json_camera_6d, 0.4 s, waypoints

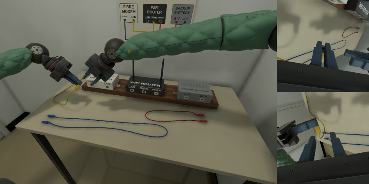R -226 -56 619, -69 48 54, 69 67 29, 34. L -298 -44 673, 69 60 40, 71 -46 -53, 7. Camera 500, 0 -81 -59
{"right": {"position": [-0.226, -0.056, 0.619], "rotation": [0.224, -0.572, 0.789, 0.690, 0.665, 0.286], "gripper": 0.034}, "left": {"position": [-0.298, -0.044, 0.673], "rotation": [0.136, -0.652, 0.746, 0.710, -0.461, -0.533], "gripper": 0.007}}

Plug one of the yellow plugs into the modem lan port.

{"right": {"position": [-0.246, -0.041, 0.632], "rotation": [0.223, -0.570, 0.791, 0.686, 0.668, 0.288], "gripper": 0.034}, "left": {"position": [-0.272, -0.044, 0.671], "rotation": [0.133, -0.647, 0.750, 0.691, -0.482, -0.538], "gripper": 0.000}}
